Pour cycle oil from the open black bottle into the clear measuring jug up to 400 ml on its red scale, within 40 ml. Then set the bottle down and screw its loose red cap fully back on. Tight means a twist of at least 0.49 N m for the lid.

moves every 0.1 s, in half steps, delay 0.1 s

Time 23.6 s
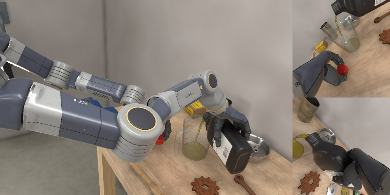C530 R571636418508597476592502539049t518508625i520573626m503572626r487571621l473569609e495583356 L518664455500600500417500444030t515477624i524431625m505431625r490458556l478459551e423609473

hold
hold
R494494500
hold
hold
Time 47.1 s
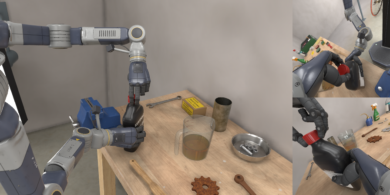C530 R494660464532540586595490470049t520507625i522572627m503571626r488569621l474568610e441635353 L493627465500600500494500600028t528480624i524435625m506438624r490457556l478458551e419580500

Rm501486495l499499499 L494502498499522502500
R499496498500500500500 L496498499501494498500
hold
hold
Rt500548487i500472491 Lt482464486m501514493
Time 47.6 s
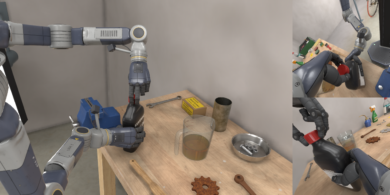C530 R494660464534541585594488468049t521508625i520572627m503570626r488569621l473567609e442635353 L493627466500600500496500600029t525480624i524435625m505437625r490457556l478458551e420580499

hold
R501500498t499531496i500483496m501491498r500498500 Lt491476494i499512497m501509497
Rt500505500i500497500m500498500r500499500 L497500497t498496500i500502500m500502500
R498498499t500499500i500501500m500501500r500501500l500501500 Lt500501500i500499500m499499500
Rt500499500i500503500m500503500r500503500l500503500 Lt498502500i500498500m499497500
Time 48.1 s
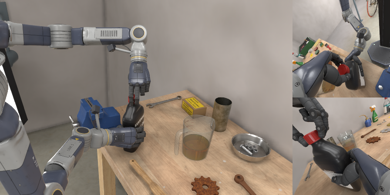C530 R494660464534540585594489468052t520505625i520572627m503571626r488569621l473567609e442635353 L493627465500600500497500600030t528481624i524434626m505437625r490457556l478458551e420580499

Rt501499500i500504500m500504500r500504500l500504500 Lt497503500i500497500m500496500
Rt500498499i500507499m500507499r500507500l500509500 Lt496505500i500493500m500490500r500501501l500501501
Rt498494499i501516498m500514499r500514500l500519501 Lt492506500i500491500m501487500r500502504
Rt496499499i501512498r500513500 Lt492501500m501490500l501502505
Rt496504500i501506499m501507500 Lt493498500r500501507l501501504
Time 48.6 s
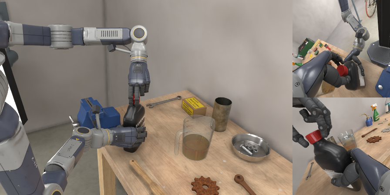C530 R494660464532540586595489470069t519500624i520585626m503583625r488581621l473584610e441635353 L493627465500600500498500600047t521487624i524425626m505425625r490459558l478459552e420580498

Ri501499500l500502499 Lt496497500m501500500l501502504
R496500491t498496500i500507500m501509500r500510500l500508497 L499490498t498505500i500493499m501494500r500500504l501502503
R489498472t499489501i500510501m500513500r500514500l499512495 L499470498t499510500i500489499m501489500r500500502l501501503
R481494454i500510500 L492452498501498498500t499510500i500490500r500500502
R478486443i500506500r500506500 L479446503500494494500e473484526
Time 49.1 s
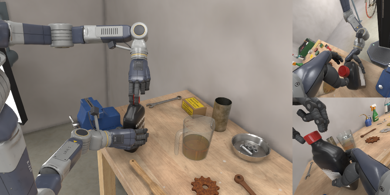C530 R493660460532541586595489470086t515496625i521597626m504597626r487597621l473596607e437636350 L493623465500600500498500600061t516491624i524415625m506415625r490459565l479462558e421579498

R474478440e331492497 L467450508501488488500l500499501e453490539
R473470437i500501500e348476506 L455466513500484484500e433508544
R472466435 L448480517499480481500e416522544
R480466443 L448488517499478479500
R487470453 L449488514501480480500
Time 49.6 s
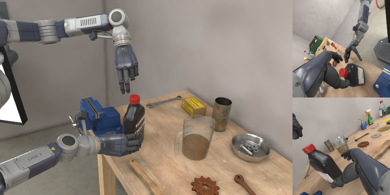C530 R486653444532541586595489470091t515493625i521600626m504600625r487600621l472598605e396633349 L483613469515599501484501599069t515495624i524412625m506412625r490459566l479461559e405579509

R490476466 L456490509501484482500
R494482476 L465490507500486485500
R495490486 L474492506499490489500
L483496504500494494500
L492498500501496496500
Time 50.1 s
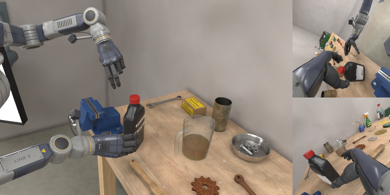C530 R484648437532540586595489470091t515493625i521600626m504600625r487600621l472599605e387628347 L473611472529596504471505595069t515495624i524412625m506412625r490459566l479461559e385586514

R501500498 L497498497
hold
hold
hold
hold
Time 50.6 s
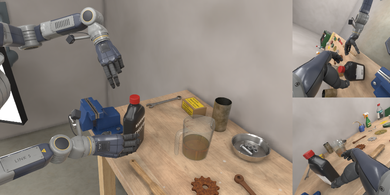C530 R484648437532540586595489470091t515493625i521600626m504600625r487600621l472599605e387628347 L473611473530595505469505595069t515495624i524412625m506412625r490459566l479461559e383587514

R501500498
R501502496
hold
hold
hold
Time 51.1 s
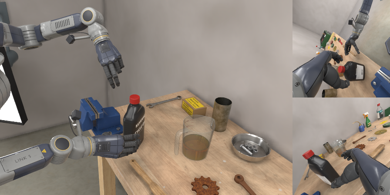C530 R484648437532540586595489470091t515493625i521600626m504600625r487600621l472599605e387628347 L473611473530595505470505595069t515495624i524412625m506412625r490459566l479461559e383587514

hold
hold
hold
hold
hold
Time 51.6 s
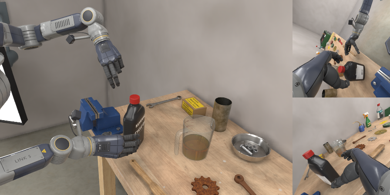C530 R484648437532540586595490470091t515493625i521600626m504600625r487600621l472599605e387628347 L473611473530595505470505595069t515495624i524412625m506412625r490459566l479461559e383587514

hold
hold
hold
hold
hold
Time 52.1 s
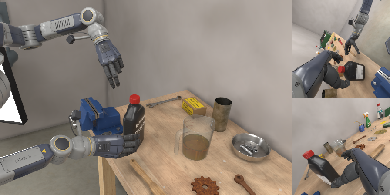C530 R484648437532540586595490470091t515493625i521600626m504600625r487600621l472599605e387628347 L473611473530595505470505595069t515495624i524412625m506412625r490459566l479461559e383587514

hold
hold
hold
hold
hold
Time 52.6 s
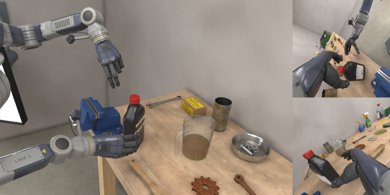C530 R484648437532540586595490470091t515493625i521600626m504600625r487600621l472599605e387628347 L473611473530595505470505595069t515495624i524412625m506412625r490459566l479461559e383587514

done
